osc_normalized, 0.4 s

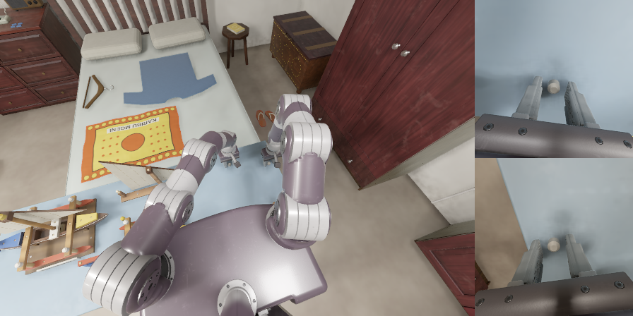R 418 -333 19, 0 0 -100, -1 100 0, 36. L 476 -130 19, 0 0 -100, 0 100 0, 36. Base. Head -18 60. Camera 7 -23 910, 47 -15 -87, -31 -95 0

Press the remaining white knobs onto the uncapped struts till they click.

[0.002, -0.002, -0.021, 0.005, 0.005, 0.000, 0.23, 0.001, 0.001, -0.021, 0.000, 0.000, 0.000, 0.24, 0.000, 0.000, 0.000, 0.000, 0.000]
